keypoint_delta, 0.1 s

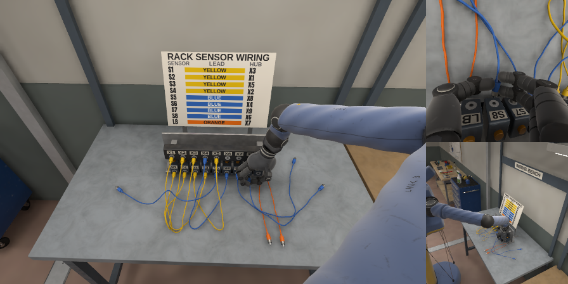R 149 815 590, -29 96 -5, -96 -29 -6, 5, tips 0 -15 158, 15 11 160, -15 13 160. Base. Camera 853, 0 70 72, 100 0 0

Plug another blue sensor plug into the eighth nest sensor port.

R501501500493498503502501503t500509495i500491495m500491495 B500500500
